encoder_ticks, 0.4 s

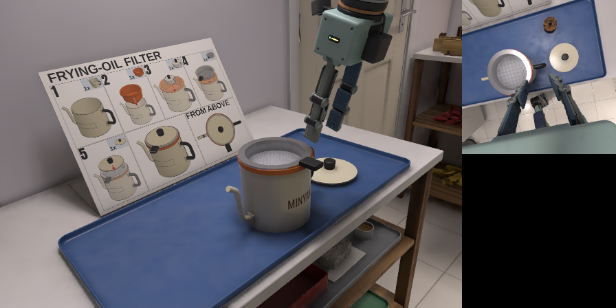R joints -82 49 -112 138 60 63 126, 378 -28 988, 27 -3 -96, -14 -99 -1, 51. Torso joints 317. Camera 117 508 1221, 60 -67 -43, -77 -64 -8
1115,2604,771,3615,2734,2769,3477,51,317

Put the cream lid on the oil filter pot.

1342,2465,929,3608,2809,2618,3262,60,317
